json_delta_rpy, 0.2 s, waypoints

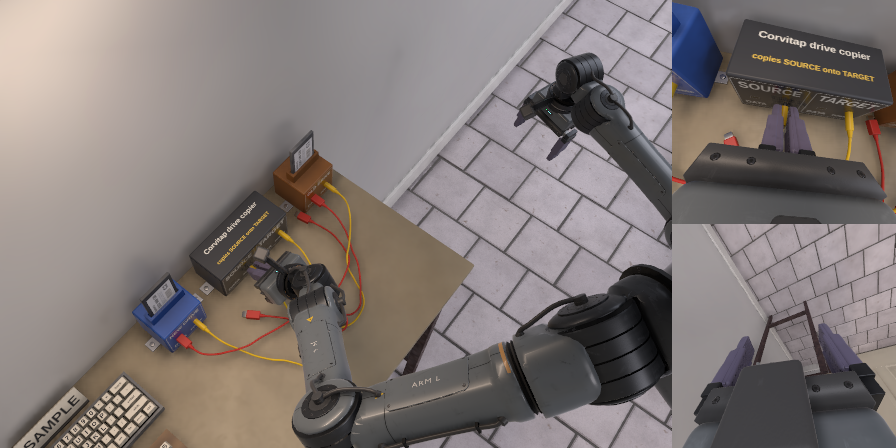R 535 -164 963, 6 9 -99, -98 -18 -7, 94. L 535 504 903, 67 31 -67, 42 -91 0, 10. Base. Camera -33 632 2144, 42 -23 -88, -45 -89 2

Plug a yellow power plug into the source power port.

{"right": {"position": {"x": 0.7, "y": 0.4, "z": 0.3}}, "left": {"position": {"x": 13.0, "y": 6.0, "z": 4.0}, "rotation": {"roll": 0.1, "pitch": -0.3, "yaw": 0.1}, "grip": 0.00}, "base": {"forward": 0.1, "left": 0.0, "turn_left": 0.0}}
